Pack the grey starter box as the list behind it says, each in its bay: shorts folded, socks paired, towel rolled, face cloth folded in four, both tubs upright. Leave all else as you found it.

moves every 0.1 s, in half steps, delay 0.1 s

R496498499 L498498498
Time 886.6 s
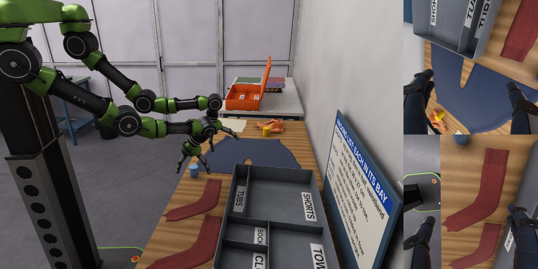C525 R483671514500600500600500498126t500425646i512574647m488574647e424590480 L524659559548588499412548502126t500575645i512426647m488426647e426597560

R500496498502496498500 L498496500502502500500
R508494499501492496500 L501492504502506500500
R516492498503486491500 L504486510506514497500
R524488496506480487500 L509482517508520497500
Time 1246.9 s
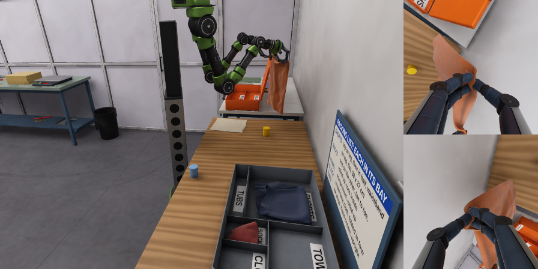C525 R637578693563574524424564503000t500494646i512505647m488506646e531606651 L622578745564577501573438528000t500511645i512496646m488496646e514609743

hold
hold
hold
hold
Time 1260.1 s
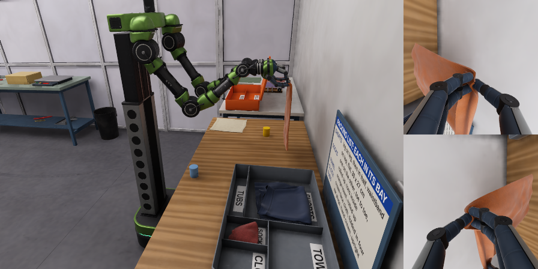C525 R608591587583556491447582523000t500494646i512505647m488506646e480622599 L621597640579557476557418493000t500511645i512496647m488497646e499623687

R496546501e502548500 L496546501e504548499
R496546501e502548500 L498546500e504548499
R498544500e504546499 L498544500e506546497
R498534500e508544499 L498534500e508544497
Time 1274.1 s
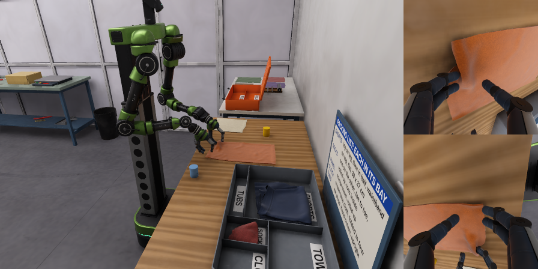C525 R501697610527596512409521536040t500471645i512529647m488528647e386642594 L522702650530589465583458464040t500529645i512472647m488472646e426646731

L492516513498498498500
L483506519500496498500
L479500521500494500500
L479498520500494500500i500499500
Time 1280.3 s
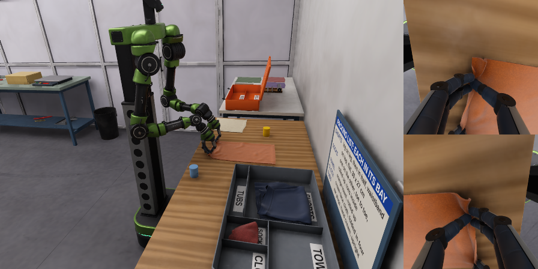C525 R505704621505600508405502530000t500493646i512505647m488505647e405649594 L515704660501600491599497483000t500507646i512498645m488497647e434649725

R523470494508500527500 L523470494504498528500
R527474494509500531500 L527474494505500532500
R531480493509500533500 L531480493505500534500
R533484493509500533500 L533484493505500534500
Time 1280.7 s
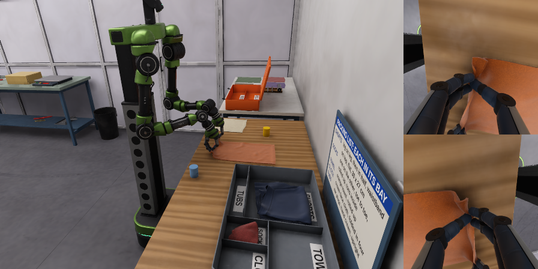C525 R509699620488598513406485529000t500493645i512505647m488506647e417651599 L519699659484598494598515484000t500507645i512498645m488497647e443651715

R535490490509500533500 L533490493505500534500
R535494490509500533500 L535494492505500534500
R535498490511500533500 L535498492507500533500
R533502493511500533500 L535502492507500533500
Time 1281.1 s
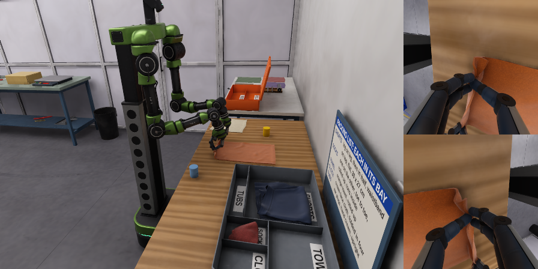C525 R515698619468593519411464528000t500493645i512505647m488506647e434652603 L525698658463593497592536485000t500507645i512498645m488497647e458652706

R533510491509500531500 L533510493505500532500
R533516491509500529500 L533516493505500532500
R531520491508500527500 L531520493505500530500
R527522494508500525500 L527522494504500526500
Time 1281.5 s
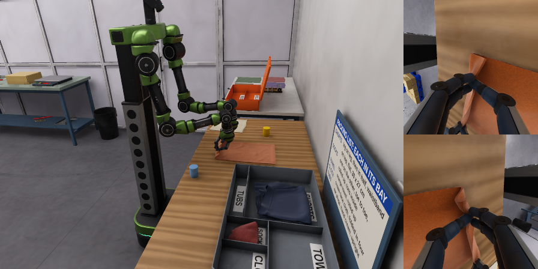C525 R520700618451584524420446525000t500494645i512505647m488506647e449649603 L531700657445584500583554487000t500506645i512498645m488497647e472649699

R521524495507500521500 L521524495503500522500
R516522498504500515500 L515522496502500516500
R510518498504500510500 L510518498502500510500
R504512499501500506500 L504512499501500506500
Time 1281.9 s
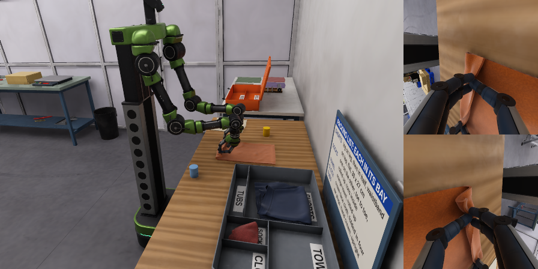C525 R524704617440575528428435522000t500494645i512505647m488506648e459646603 L535704656434575502575565488000t500506645i512498645m488497647e481646695

L500506500t500476485
R498502498
hold
R498500500
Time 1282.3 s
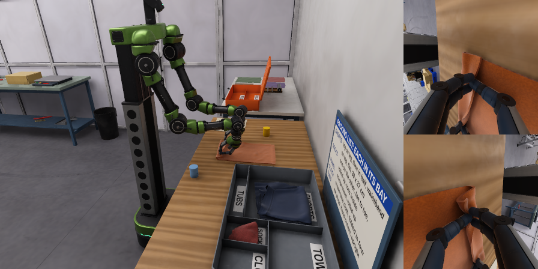C525 R525705617439574528429433522000t500494645i512505647m488506648e460646603 L535705656433574502574567488000t500506645i512498645m488497647e482646695

hold
R500498500499500494500t500522487i500482490m500481490 L500498500499500494500t500479487i500513492m500518489
R502496500495500483500t500507494i500496496m500495495 L504496499497500482500t500494495i500500498m500503496
R504494499491500471500t500487499i500514499m500513498 L504494499495500470500t500513500i500483501m500489498
R506492499488500463500t500479501i500522500m500518499 L504494499494500462500t500517501i500476502m500483500
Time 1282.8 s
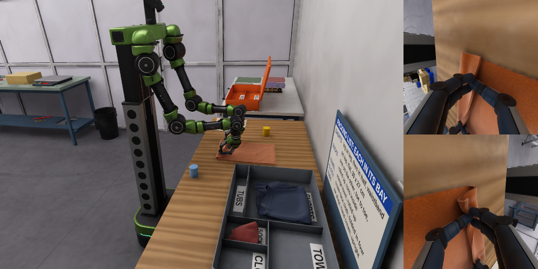C525 R526705616446580526423440524000t500492644i512507646m488508646e455647603 L536705656440580501579560487000t500507644i512494645m488494646e478647696

R506494497488500461500t500476501i500523500m500522500 L504494499494500460500t500524502i500475502m500476500
R506496499488500463500t500486501i500514500m500514501 L506496499494500460500t500515501i500486501m500482501
R506498499488500463500t500495500i500505500 L508498499494500460500t500507500i500495500m500490500
R508500497488500463500m500501500 L508500499494500460500m500497500
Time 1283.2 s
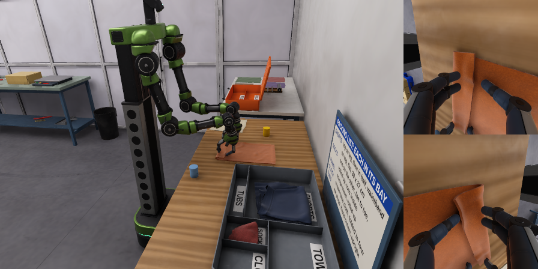C525 R527704616466592519412462527039t500471645i512528646m488527646e445650603 L538704655461592498591538485039t500529646i512472647m488473646e468650701

R508502497488500461500 L506502497494500462500
R506502499490500461500t500501500 L506502497494500462500
R504504499490500461500 L506504499492500461500
R504506499488500463500 L506506499492500461500
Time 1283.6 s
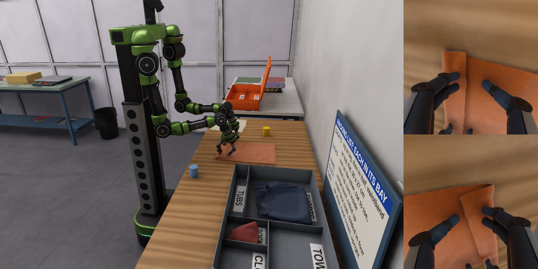C525 R529705615489598513406485529038t500472645i512527646m488527646e433652602 L540705655484599494598515484039t500529645i512473647m488472646e458652705

R504506499489500469500 L504506499495500466500
R504504499495500481500 L504504499
R504498499498500490500 L502498500
R502486498 L502486500500500498500
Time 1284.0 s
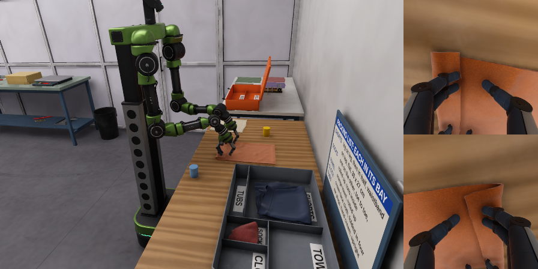C525 R531706615502600509404500530038t500472645i512527646m488527646e427652602 L541706655498600492599500484039t500529645i512473647m488472646e452652709

R490474504497500492500 L486472500499500492500
R466462513493500479500 L456460503497500478500
R454462517492500473500 L442462505496500472500
R464472514 L454474505495500479500
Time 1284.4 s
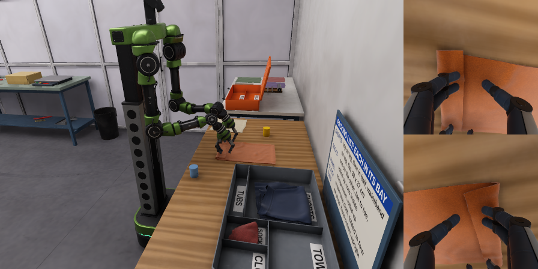C525 R527701616512599505405510529038t500472645i512527646m488527646e419652600 L536700655508599491598490484039t500529645i512473647m488472646e445651714

R483486507
R498498502500500498500 L498498500
hold
hold
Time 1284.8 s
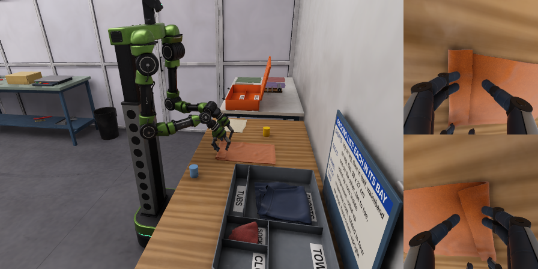C525 R525699617516599504405514529038t500472645i512527646m488527646e416651599 L534699655513599489598486484039t500529645i512473647m488472646e442651717

hold
hold
R494496501 L494496501
hold
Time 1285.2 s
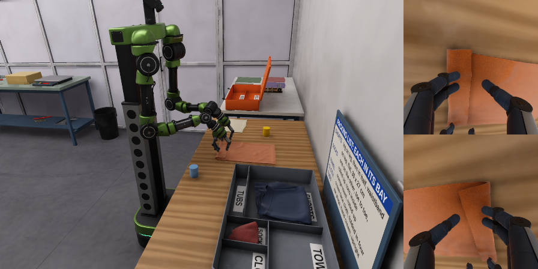C525 R525699617516599504405514529038t500472645i512527646m488527646e416651599 L534699655512599489598486484039t500529645i512473647m488472646e442651717

L496498501
hold
hold
hold
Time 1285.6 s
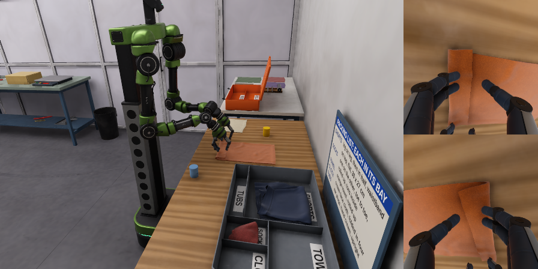C525 R525699617516599504405514529038t500472645i512527646m488527646e416651599 L534699655512599489598486484039t500529645i512473647m488472646e442651717

R494502501501500504500t500492500i500508500m500508500 L492504501501502504500t500508500i500492500m500492500
R492508503501498508500t500487500i500512500m500513500 L486508502501502506500t500509500i500491500m500491500
R492512503504498510500 L482512503502502510500t500508500
R492512503504498510500i500507500 L480512503504502510500
R492512503504498510500 L478514503504502510500i500498500
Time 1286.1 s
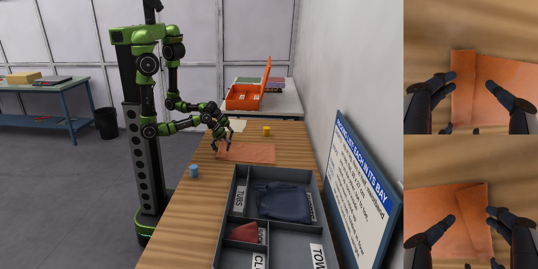C525 R524700618512599506405509529060t500461645i512538646m488538646e417651599 L532700656508599490598490483055t500537645i512465647m488465646e442651717

R492512503504498510500 L480514503502502510500
R492518503 L484518502
R494522501 L492522501
R496526501 L496524501
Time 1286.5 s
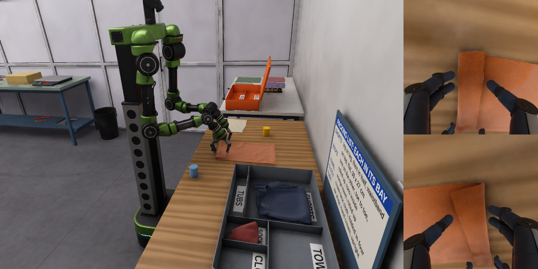C525 R523703618507599508404504528063t500459645i512539647m488540646e418651600 L529703656503600491598495482057t500537645i512464647m488464646e441651717

R498526500 L498524500
L498516500
L498508500
R498500500
